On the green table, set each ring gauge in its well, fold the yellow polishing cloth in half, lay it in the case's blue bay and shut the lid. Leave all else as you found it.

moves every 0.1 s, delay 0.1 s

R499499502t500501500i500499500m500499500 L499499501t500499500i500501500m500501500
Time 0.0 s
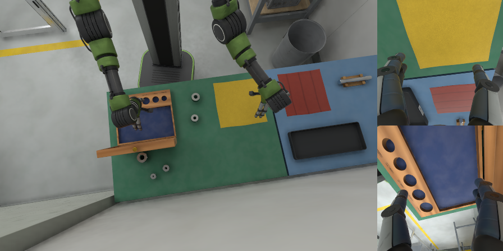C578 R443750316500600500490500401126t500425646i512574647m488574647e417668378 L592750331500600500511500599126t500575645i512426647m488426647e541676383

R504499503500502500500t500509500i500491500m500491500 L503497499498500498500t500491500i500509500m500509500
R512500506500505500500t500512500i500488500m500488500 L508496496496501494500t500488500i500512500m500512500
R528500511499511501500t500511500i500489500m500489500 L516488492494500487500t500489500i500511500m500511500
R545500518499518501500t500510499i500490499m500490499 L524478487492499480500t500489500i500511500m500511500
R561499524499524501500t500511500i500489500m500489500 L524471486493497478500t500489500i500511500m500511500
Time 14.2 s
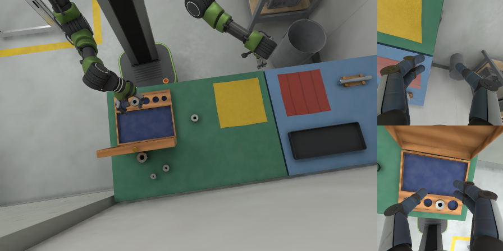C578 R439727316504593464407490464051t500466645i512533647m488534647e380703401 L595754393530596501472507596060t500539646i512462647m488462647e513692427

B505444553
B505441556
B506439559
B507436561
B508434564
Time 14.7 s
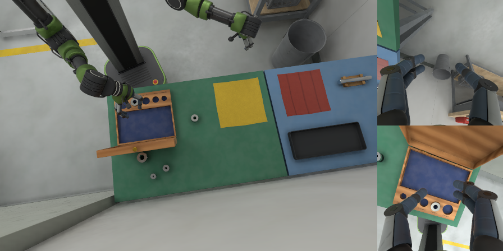C578 R440727314511593465417490446051t500466645i512533647m488534647e365703384 L577753420529595507453508588060t500539646i512462647m488462647e490692436

B508431566
B508429568
B508428569
B508427570
B508426571
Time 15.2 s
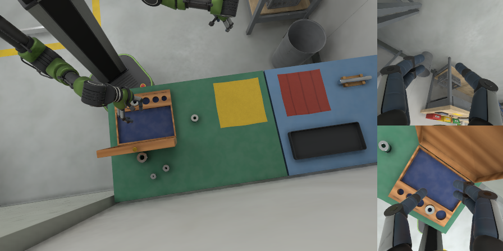C578 R442727310520593469433490427051t500466645i512533647m488534647e352703359 L548753447526595514432508573060t500539646i512462647m488462647e461692441

B508425572
B508425572
B509426572
B509426571
B508427570
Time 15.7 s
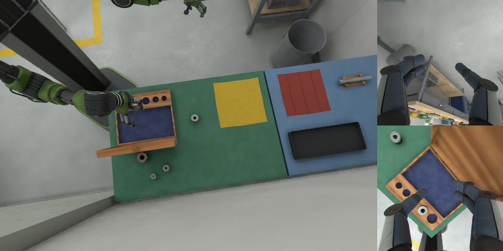C578 R446727307527593476455490411051t500466645i512533647m488534647e345703330 L511753467521595521415508553060t500539646i512462647m488462647e428692438

B508428569
B508430568
B507431566
B507434563
B507436561
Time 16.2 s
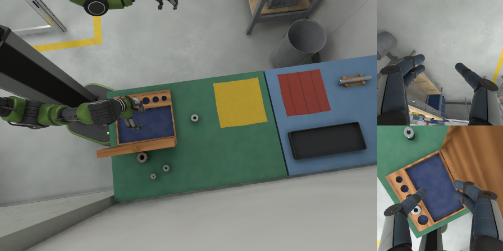C578 R450727305532593483479490403051t500466645i512533647m488534647e347703302 L472753476515595525405508529060t500539646i512462647m488462647e399692427

B506439559
B505442556
B505445552
B505448549
B504453546
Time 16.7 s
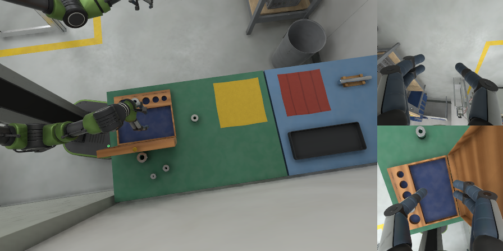C578 R453727304535593491501490401051t500466645i512533647m488534647e353703279 L438753476510595528401508508060t500539646i512462647m488462647e377692413

B504457542
B503461537
B503465533
B502470529
B502474525
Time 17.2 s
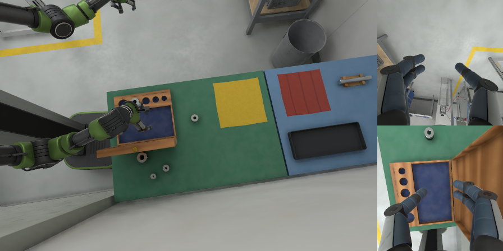C578 R456727303536593496516490402051t500466645i512533647m488534647e361703264 L415753472505595529401508493060t500539646i512462647m488462647e364692400

B501479520
B501484515
B501490510
B501495505
hold
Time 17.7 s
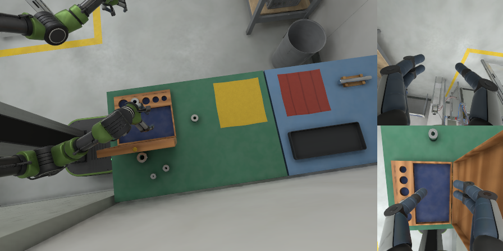C578 R457727303536593499523490403051t500466645i512533647m488534647e365703257 L404753468503595530401508486060t500539646i512462647m488462647e359692393

hold
hold
hold
hold
hold
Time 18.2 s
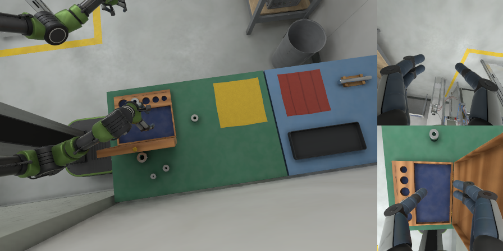C578 R457727304536593499523490403051t500466645i512533647m488534647e365703257 L404753469503595530401508485060t500539646i512462647m488462647e359692393

hold
hold
hold
R506494499499502500500
R516488499497503499500
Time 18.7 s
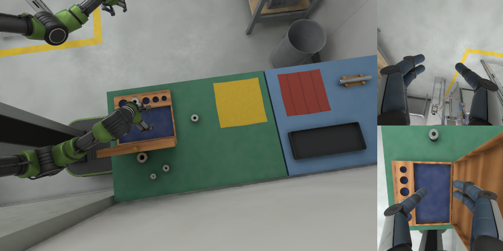C578 R457727304536593499523490403051t500466645i512533647m488534647e365703257 L404753469503595530401508485060t500539646i512462647m488462647e359692393

R532476499496506498500
R546467499495508497500
R558458495498509496500
R563453489502510494500
R564454478507510493500
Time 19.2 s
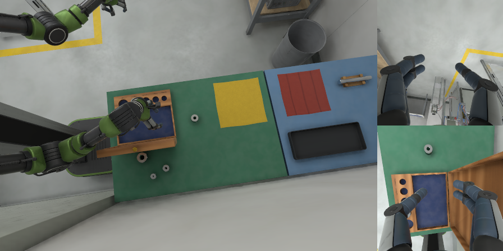C578 R470718304538592492515485402051t500466645i512533647m488534647e377697261 L404753469503595530401508485060t500539646i512462647m488462647e359692393

R562458466511511492500
R555468451515515493500
R546479438517519494500
R532496428517524498500
R518511424517528503500
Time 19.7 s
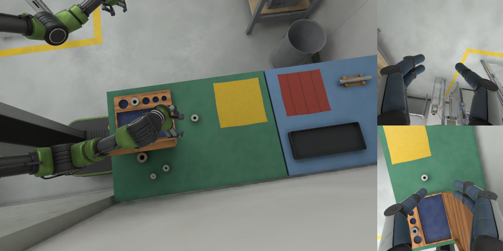C578 R494704290545589497496499400051t500466645i512533647m488534647e391689257 L404753469503595530401508485060t500539646i512462647m488462647e359692393

R503527425515531509500
R490539430514533513500
R479550438511532516500
R472558447509531519500
R466564457506528520500
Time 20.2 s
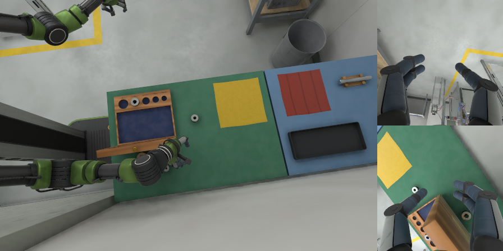C578 R496714262534594500456515412051t500466645i512533647m488534647e387692245 L404753468503595530401508485060t500539646i512462647m488462647e359692393

R463569467504524520500
R461573477502517518500
R462574485501510515500
R465570493501502512500
R469563498501497508500
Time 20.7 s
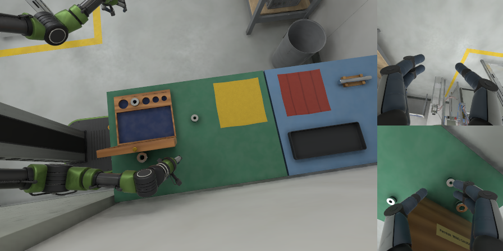C578 R482741250508600499429505430051t500466645i512533647m488534647e379698242 L404753468503595530401508485060t500539646i512462647m488462647e359692393

R478547501500495505500
R485531502
R493515501500497501500
R496507500
hold
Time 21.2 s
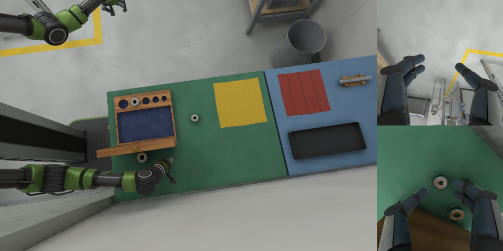C578 R473760250500600500432500427051t500466645i512533647m488534647e375700242 L404753468503595530401508485060t500539646i512462647m488462647e359692393

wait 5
R499499500
hold
hold
R499505500
R499511500t500504500i500496500m500496500
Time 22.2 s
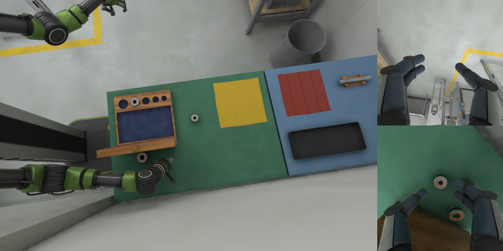C578 R473760250500600500432500427051t500466645i512533647m488534647e375700242 L404753468503595530401508485060t500539646i512462647m488462647e359692393

R499520500i500495500m500495500
R499526499t500505500i500495500m500495500
R499525499t500505500i500495500m500495500
R499520499t500505500i500495500m500495500
R499512499t500504500i500495500m500494500
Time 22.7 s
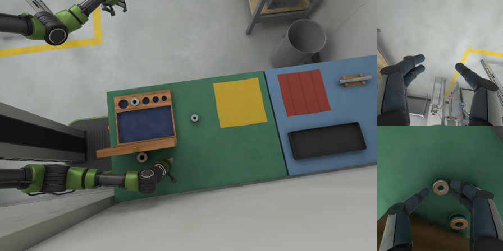C578 R473768250500600500432500427039t500472645i512527647m488528647e375700242 L404753468503595530401508485060t500539646i512462647m488462647e359692393

R499506499t500504500i500495500m500495500
Rt500504500i500495500m500494500
Rt500504500i500495500m500494500
Rt500504500i500499500m500494500
Rt500503499i500497499m500497499
Rt500510497i500491497m500492497
Rt500516493i500486495m500487494
